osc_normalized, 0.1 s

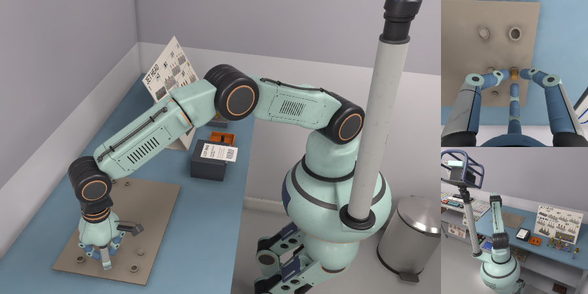R 521 392 45, 0 0 -100, 50 87 1, 24, tips 0 -20 146, 17 10 147, -17 10 147. Base. Camera 209 908 807, 7 -80 -60, -99 -13 6

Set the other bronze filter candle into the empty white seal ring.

[0.000, 0.000, 0.000, 0.000, 0.000, 0.000, 0.67, 0.000, 0.000, 0.000, 0.000, 0.000, 0.000, 0.000, 0.000, 0.000, 0.000, 0.000, 0.000]
